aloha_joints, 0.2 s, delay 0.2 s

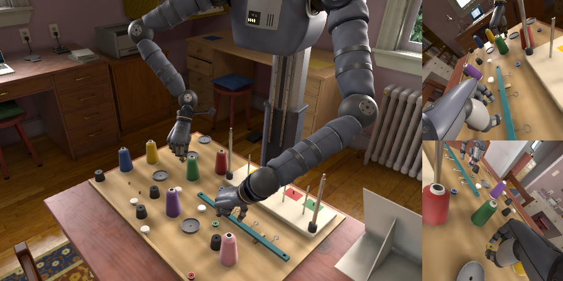R joints 55 43 -129 106 162 49 -72, 346 -165 49, 0 0 -100, 92 39 0, 3, tips 15 34 124, 15 62 125, 7 44 67, -10 40 59, -21 40 54. L joints 31 30 -50 64 85 -61 -74, 481 172 63, -10 -1 -99, -14 99 0, 18, tips 15 -24 124, 15 -70 125, 6 -44 74, -10 -40 66, -21 -39 60. Torso joints 873. Base. Camera 1048 582 746, -65 -56 -52, -65 76 -1
[0.533, 0.531, -0.866, 1.115, 1.478, -1.063, -1.295, 0.19, 0.015, -0.024, 0.124, 0.015, -0.070, 0.125, 0.006, -0.044, 0.074, -0.010, -0.040, 0.066, -0.021, -0.039, 0.060, 0.965, 0.752, -2.244, 1.856, 2.833, 0.853, -1.255, 0.04, 0.015, 0.034, 0.124, 0.015, 0.062, 0.125, 0.007, 0.044, 0.067, -0.010, 0.040, 0.059, -0.021, 0.040, 0.054, 0.873, 0.000, 0.000, 0.000]

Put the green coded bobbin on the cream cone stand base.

[0.452, 0.548, -0.855, 1.256, 1.292, -0.822, -0.910, 0.19, 0.015, -0.024, 0.125, 0.015, -0.070, 0.125, 0.006, -0.044, 0.074, -0.010, -0.040, 0.066, -0.021, -0.039, 0.059, 0.744, 0.740, -2.146, 2.024, 2.757, 1.109, -1.363, 0.00, 0.016, 0.046, 0.120, 0.017, 0.049, 0.122, 0.007, 0.044, 0.064, -0.010, 0.041, 0.057, -0.021, 0.041, 0.052, 0.872, 0.000, 0.000, 0.000]
